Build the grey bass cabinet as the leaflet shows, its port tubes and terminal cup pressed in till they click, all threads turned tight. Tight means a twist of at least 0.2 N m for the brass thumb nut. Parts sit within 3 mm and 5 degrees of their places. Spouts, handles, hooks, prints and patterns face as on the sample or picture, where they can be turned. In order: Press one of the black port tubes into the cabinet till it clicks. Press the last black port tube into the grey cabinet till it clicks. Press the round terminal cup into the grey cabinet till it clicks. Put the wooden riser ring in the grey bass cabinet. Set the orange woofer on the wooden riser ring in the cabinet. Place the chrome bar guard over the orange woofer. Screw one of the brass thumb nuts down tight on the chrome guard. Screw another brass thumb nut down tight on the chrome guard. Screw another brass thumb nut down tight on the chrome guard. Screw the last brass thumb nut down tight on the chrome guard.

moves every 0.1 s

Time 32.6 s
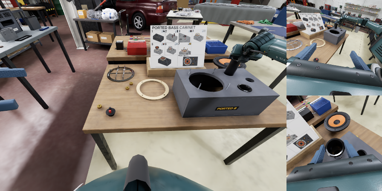C542 R631574403537560571589499454061e613536290 L431541303585523547547505412110e389594242 E498543

R501522500
R501526500
R501528500
R501528499500501499500
R501523499
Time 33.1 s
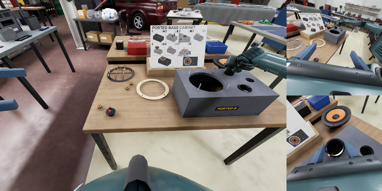C542 R631587403537560571589499454061e613541291 L431541303585523547547505412110e389594242 E498543

R502517500
R502513500
R502510499500500500510
R502506499500500500509
R501502500
